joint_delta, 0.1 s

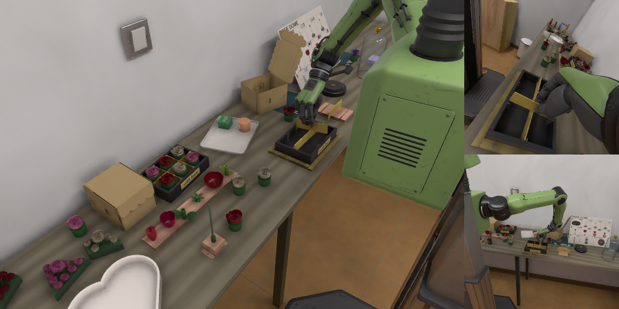R joints -60 119 89 50 52, 363 -375 76, -12 9 -99, 16 98 7, 0, tips 15 41 124, 24 52 125, 6 54 125, -10 43 56. Torso joints 699. Base. Camera 14 542 723, 46 -62 -63, -82 -57 -4

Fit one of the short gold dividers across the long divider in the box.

R492507507479499500t503514495i498491496m500494497r500500500 T502 B500500500
